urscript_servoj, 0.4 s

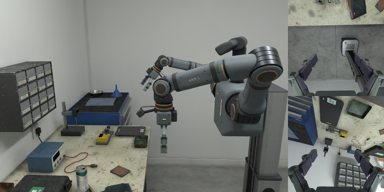R joints 15 97 102 92 -67 -2, 542 -472 374, 61 1 -80, -21 97 -15, 106. L joints 1 137 117 134 -71 19, 402 337 339, 0 0 -100, 0 -100 0, 106. Torso joints 792. Camera 407 1204 767, 7 -96 -26, -100 -7 -2
servoj([0.2679, 1.6886, 1.7795, 1.6128, -1.1679, -0.0392]) # right
rq_move(0) # right
servoj([0.0096, 2.3976, 2.0418, 2.3427, -1.2388, 0.3308]) # left
rq_move(0) # left
set_torso([0.792])

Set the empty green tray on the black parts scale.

servoj([0.1045, 1.5668, 1.7481, 1.6397, -0.9531, 0.7518]) # right
servoj([0.0148, 2.4025, 2.0373, 2.3508, -1.2456, 0.3251]) # left
set_torso([0.788])
